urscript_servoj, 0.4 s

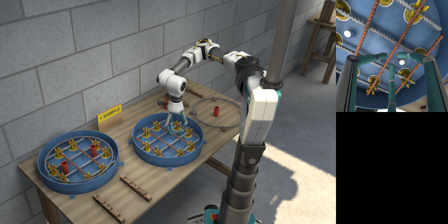R joints 74 67 -87 127 -104 84 11, 349 -223 45, 0 0 -100, -64 -77 -1, 27, tips 0 -20 199, 18 10 200, -17 10 199. Torso joints 369. Base. Camera 354 1059 1073, 2 -82 -57, -100 -5 4
servoj([1.2904, 1.1638, -1.5156, 2.2100, -1.8134, 1.4592, 0.1851])
rq_move(215)
set_thumb([0.000, -0.020, 0.199])
set_index([0.018, 0.010, 0.200])
set_middle([-0.017, 0.010, 0.199])
set_torso([0.369])
set_base([0.000, 0.000, 0.0000])

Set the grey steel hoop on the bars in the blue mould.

servoj([1.3019, 1.1655, -1.5051, 2.2163, -1.7953, 1.4751, 0.1859])
set_index([0.017, 0.010, 0.200])
set_base([0.000, 0.000, -0.0003])
